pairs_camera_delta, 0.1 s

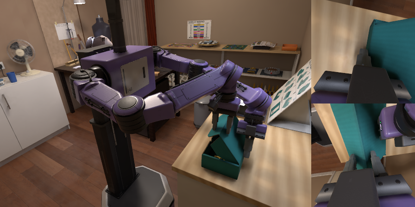R 248 92 704, 6 89 45, 84 19 -50, 40. L 348 193 717, -15 99 8, -84 -17 52, 0. Base. Camera 573, -7 -89 -44

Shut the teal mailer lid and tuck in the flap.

R: position x=+0 y=+2 z=+1 rotation rx=+0.0 ry=+0.0 rz=+0.1 grip=-1 | L: position x=+1 y=+0 z=+1 | base forward=+0 left=+0 turn_left=+0.0
